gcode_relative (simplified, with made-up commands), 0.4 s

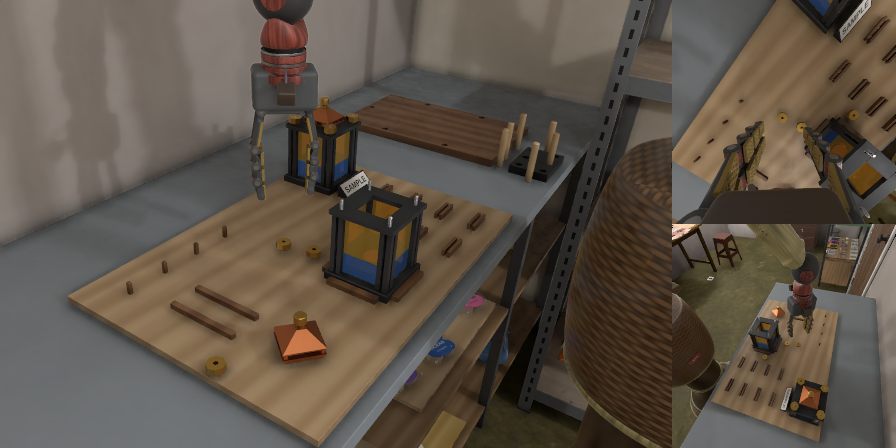R 583 291 136, -2 -1 -100, -63 -78 2, 62. Camera -21 871 546, 56 -66 -50, -74 -67 5

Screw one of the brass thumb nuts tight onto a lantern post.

G91 G1 X1.7 Y0.7 Z-60.4 A-0.1 B-0.2 C9.0 S36.3
